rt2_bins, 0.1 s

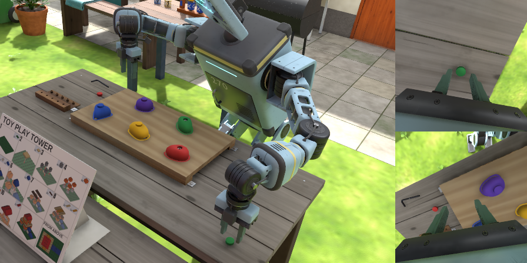R 385 -325 955, 0 0 -100, -1 100 0, 62. L 609 497 840, 0 0 -100, -18 98 0, 42. Base. Camera 1278 952 1684, -61 -58 -54, -73 68 9

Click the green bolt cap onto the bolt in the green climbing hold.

0 128 128 128 128 128 128 112 128 128 123 128 128 128 159 128 128 128
